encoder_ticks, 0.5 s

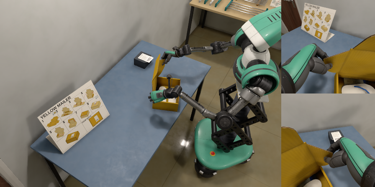R joints 36 30 -37 106 5 -82 103, 597 -157 207, 47 37 -80, 61 -79 -1, 0, tips 15 38 124, 20 50 124, 6 51 126, -13 52 122, -27 49 110. L joints 35 29 -20 93 34 -63 57, 628 177 205, 22 -57 -79, -92 -39 2, 0, tips 15 -38 124, 21 -50 125, 5 -52 124, -13 -52 122, -28 -49 109. Torso joints 316. Base. Camera 550 1300 1462, 10 -66 -74, -99 -15 0
2460,2387,1633,3249,2106,1121,3222,0,15,38,124,20,50,124,6,51,126,-13,52,122,-27,49,110,2442,2375,1815,3105,2438,1334,2698,0,15,-38,124,21,-50,125,5,-52,124,-13,-52,122,-28,-49,109,316,0,0,2048

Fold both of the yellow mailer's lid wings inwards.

2505,2254,1567,3185,1930,907,3396,0,19,66,110,20,39,119,5,41,121,-12,46,119,-27,50,110,2415,2351,1812,3159,2307,1290,2833,0,19,-66,111,19,-32,117,5,-46,122,-12,-46,119,-28,-49,109,316,0,0,2048
